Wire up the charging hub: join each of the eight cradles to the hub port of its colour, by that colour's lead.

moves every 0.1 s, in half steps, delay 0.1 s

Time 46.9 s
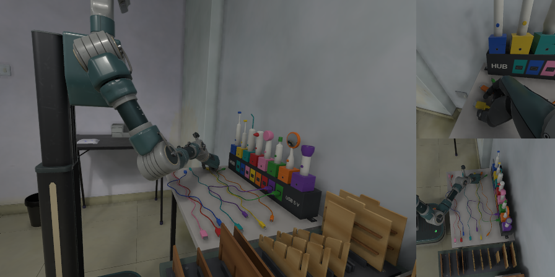C510 R505577509484576564596498527015t515525625i515568626m506543574r490540566l478539560e464538392

R498506501t499500500
R498510501
R498500501
hold
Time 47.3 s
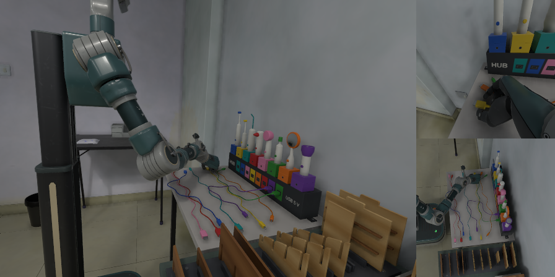C510 R504578509484575564596498527015t517526625i515568626m506543574r490540566l478539560e464538393

Rt497499500
R498500499
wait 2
R499504498t499505500i500495500
R499508496i500494500
R501510496499500498500t499506500i500494500
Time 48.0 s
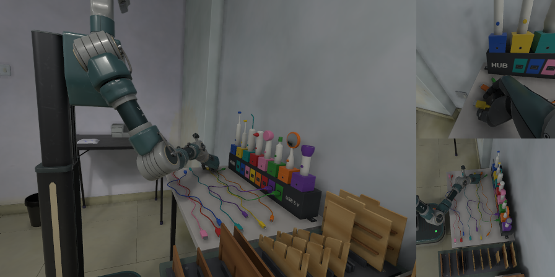C510 R504578509484575564596498527013t517527625i515566626m506543574r490540566l478539560e463538392

R501508498t498506500i500494500
Rt497506500i500494500
Rt497506499i500493499
Rt497503499i500496499
